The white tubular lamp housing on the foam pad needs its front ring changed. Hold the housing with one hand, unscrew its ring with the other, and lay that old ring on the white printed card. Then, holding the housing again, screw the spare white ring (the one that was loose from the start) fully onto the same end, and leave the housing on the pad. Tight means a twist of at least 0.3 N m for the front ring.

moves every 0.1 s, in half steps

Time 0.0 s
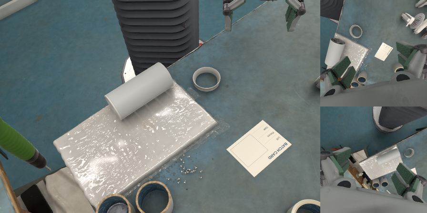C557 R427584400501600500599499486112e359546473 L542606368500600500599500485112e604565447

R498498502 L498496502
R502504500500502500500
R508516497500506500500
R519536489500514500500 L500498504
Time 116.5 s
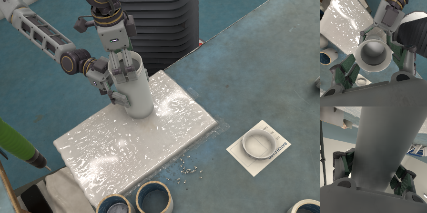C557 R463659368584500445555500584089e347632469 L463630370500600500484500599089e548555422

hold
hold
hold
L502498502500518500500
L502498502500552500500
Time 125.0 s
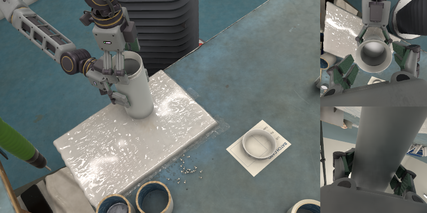C557 R463659368584500445555500584089e347632469 L463631370500600501513499599099e549559421

L502496502500434500500
L502494502498468500500
hold
L504498502500500500480
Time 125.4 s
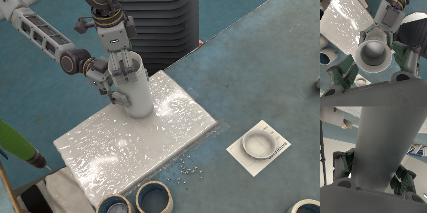C557 R463659368584500445555500584089e347632469 L463631370500600500483500598099e548555422

hold
hold
hold
hold
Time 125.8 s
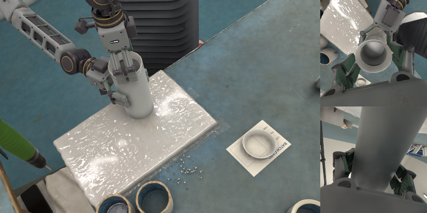C557 R463659368584500445555500584089e347632469 L463631370500600500483500599089e548555422

L502496502500524500500
L502498502500558500500
L502498502500580500500e512546477
L502498504500588500500e518570467
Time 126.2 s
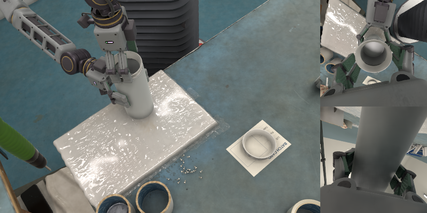C557 R463659368584500445555500584089e347632469 L463631370500600500517500599089e550559420

L502498502502588502500
L502498502502588502500
L502498504500588502500
L502498504500590500500
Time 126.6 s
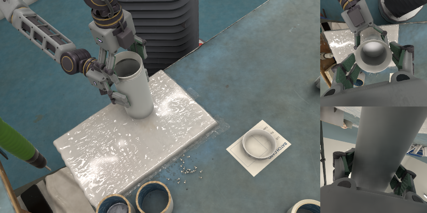C557 R463659368584500445555500584089e347632469 L463631370500600500572500569089e553569417

L502498504500590500500
L502498502500588500500e494516494
L502498502500588500500
L502498502500586500500
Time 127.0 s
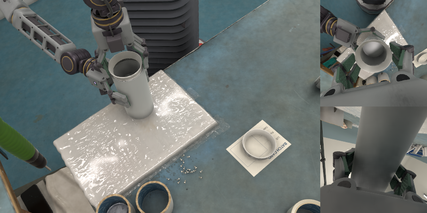C557 R463659368584500445555500584089e347632469 L463631370500600500599500512089e553572416

L502498504500586500500e496512496
L502498504502586500500
L502498504500586500500
L502498502500584500500e496514496
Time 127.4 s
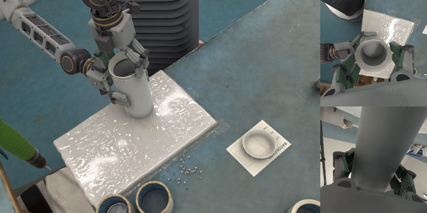C557 R463659368584500445555501584089e347632469 L463631370501600500588499452089e553575415

L502498502500584500500
L502498502500584500500
L502498504500584500500e498514496
L502498504500584500500
